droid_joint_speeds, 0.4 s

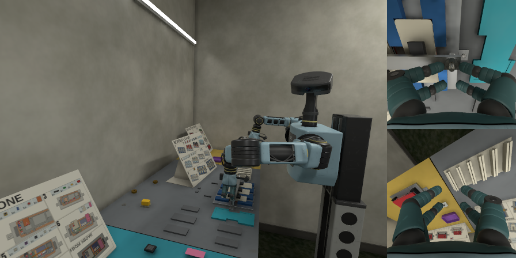R joints 78 117 -72 127 93 -84 -53, 314 -479 160, 16 -7 -99, 43 90 0, 34, tips 19 -25 131, 19 25 131, -19 25 131, -19 -25 131. L joints 96 37 -109 116 87 -73 -11, 388 96 35, -1 0 -100, 0 100 0, 21, tips 19 19 109, 19 -19 109, -19 -16 108, -19 16 109. Torso joints 642. Base. Camera 266 1072 521, 30 -94 -15, -95 -31 2

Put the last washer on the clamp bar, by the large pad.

[0.00, 0.00, 0.00, 0.00, 0.00, 0.00, 0.00, 0.70, 0.000, 0.000, 0.000, 0.000, 0.000, 0.000, 0.000, 0.000, 0.000, 0.000, 0.000, 0.000, 0.09, 0.03, 0.08, 0.05, 0.11, -0.10, -0.01, 0.82, 0.000, 0.000, 0.000, 0.000, 0.000, 0.000, 0.000, 0.000, 0.000, 0.000, 0.002, 0.000, 0.000, 0.000, 0.000, 0.000]
